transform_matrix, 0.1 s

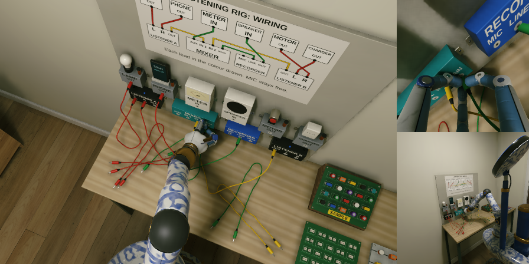R 670 53 112, 84 -6 -53, -53 -29 -80, 8, tips 0 -10 133, 11 7 133, -11 6 133. Base. Camera 199 -92 1282, 35 13 -93, 38 -92 1
matrix: 0.106 -0.527 0.843 0.670 -0.956 -0.287 -0.059 0.053 0.273 -0.800 -0.534 0.112; gripper: 0.008; thumb: 0.000 -0.010 0.133; index: 0.011 0.007 0.133; middle: -0.011 0.006 0.133
base: 0.000 0.000 0.000

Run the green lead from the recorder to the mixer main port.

matrix: 0.096 -0.527 0.845 0.670 -0.963 -0.263 -0.055 0.053 0.251 -0.808 -0.532 0.110; gripper: 0.000; thumb: 0.000 -0.005 0.132; index: 0.009 0.006 0.132; middle: -0.010 0.006 0.133
